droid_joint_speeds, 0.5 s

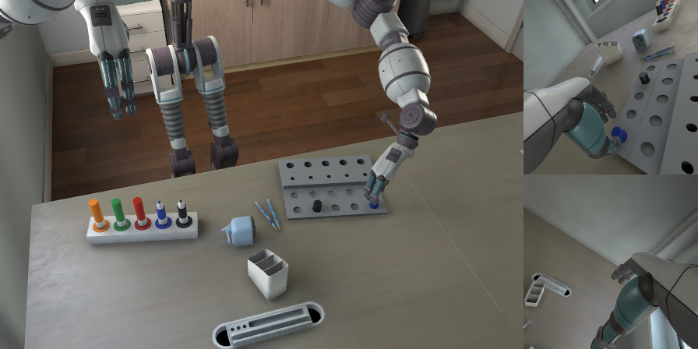R joints 100 55 -58 100 -115 96 -134, 731 -339 1368, 0 0 -100, 99 -17 0, 119, tips 21 -14 152, 30 130 154, 6 130 155. L joints 71 49 -77 65 116 -47 -66, 772 338 821, 3 -7 -100, -48 87 -8, 38, tips 21 -29 153, 34 -87 154, 9 -87 154. Torso joints 544. Camera 1579 -429 1932, -64 30 -70, 41 91 1

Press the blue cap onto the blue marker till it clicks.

[0.00, 0.00, 0.00, 0.00, 0.00, 0.00, 0.00, 0.00, 0.000, 0.000, 0.000, 0.000, 0.000, 0.000, 0.000, 0.000, 0.000, -0.07, -0.06, 0.04, -0.10, 0.01, 0.01, -0.09, 0.76, 0.000, -0.010, 0.000, 0.000, 0.009, 0.000, 0.000, 0.011, 0.000, 0.000]
